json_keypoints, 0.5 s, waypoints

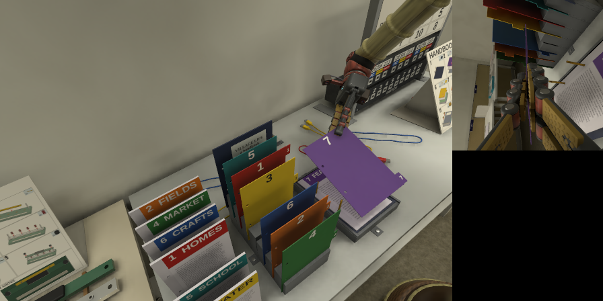R 576 185 209, -38 87 -31, 40 -14 -90, 0. Base. Camera 304 688 630, 67 -36 -65, -58 -80 -15
{"arm": {"points": [621.5, 80.2, 246.4, 571.5, 186.2, 218.5, 579.7, 183.3, 200.1]}, "base": [0.0, 0.0, 0.000]}

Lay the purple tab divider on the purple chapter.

{"arm": {"points": [650.7, 60.8, 129.7, 597.3, 168.6, 124.2, 597.0, 165.6, 104.4]}, "base": [0.0, -0.1, 0.000]}
